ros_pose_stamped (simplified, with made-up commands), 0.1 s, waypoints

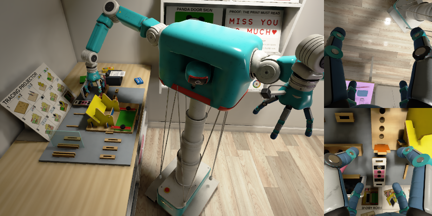R 253 -593 146, 1 -1 -100, 99 -16 1, 85, tips 0 -50 123, 49 0 123, 0 49 123, -49 0 123. L 265 391 464, 0 0 -100, 0 -100 0, 126, tips 0 73 123, 73 0 123, 0 -73 123, -73 0 123. Base. Camera 829 377 862, -61 -47 -63, -62 78 2
right_pose: {position: {x: 0.2530, y: -0.5928, z: 0.1464}, orientation: {x: 0.762, y: 0.648, z: 0.001, w: 0.009}}
right_gripper: {position: 0.0854}
right_thumb: {thumb_x: 0.0000, thumb_y: -0.0495, thumb_z: 0.1234}
right_index: {index_x: 0.0489, index_y: 0.0000, index_z: 0.1235}
right_middle: {middle_x: 0.0000, middle_y: 0.0493, middle_z: 0.1235}
right_ring: {ring_x: -0.0490, ring_y: 0.0000, ring_z: 0.1233}
left_pose: {position: {x: 0.2649, y: 0.3905, z: 0.4637}, orientation: {x: 1.000, y: 0.000, z: 0.000, w: 0.000}}
left_gripper: {position: 0.1261}
left_thumb: {thumb_x: 0.0000, thumb_y: 0.0727, thumb_z: 0.1231}
left_index: {index_x: 0.0728, index_y: 0.0000, index_z: 0.1231}
left_middle: {middle_x: 0.0000, middle_y: -0.0728, middle_z: 0.1231}
left_ring: {ring_x: -0.0728, ring_y: 0.0000, ring_z: 0.1231}
base: {forward: 0.0000, left: 0.0000, turn_left: 0.000}

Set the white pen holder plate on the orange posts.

right_pose: {position: {x: 0.2869, y: -0.6391, z: 0.1349}, orientation: {x: 0.760, y: 0.650, z: 0.007, w: 0.014}}
right_gripper: {position: 0.0855}
right_thumb: {thumb_x: 0.0000, thumb_y: -0.0500, thumb_z: 0.1234}
right_index: {index_x: 0.0493, index_y: 0.0000, index_z: 0.1235}
right_middle: {middle_x: 0.0000, middle_y: 0.0497, middle_z: 0.1234}
right_ring: {ring_x: -0.0494, ring_y: 0.0000, ring_z: 0.1233}
left_pose: {position: {x: 0.2653, y: 0.3907, z: 0.4635}, orientation: {x: 1.000, y: 0.000, z: 0.000, w: 0.000}}
base: {forward: 0.0001, left: -0.0001, turn_left: -0.001}
